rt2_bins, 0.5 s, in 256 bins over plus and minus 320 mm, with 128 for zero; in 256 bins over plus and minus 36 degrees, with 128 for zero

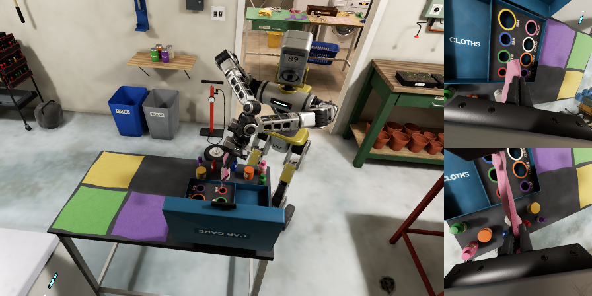R 464 -79 224, 32 -23 -92, 35 -87 34, 9. L 597 -25 231, 32 -24 -92, 35 -87 35, 2. Base. Camera 1322 386 1040, -65 -39 -65, -54 84 4

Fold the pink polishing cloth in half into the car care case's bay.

0 128 128 128 128 128 128 244 128 128 128 128 128 128 255 128 128 128
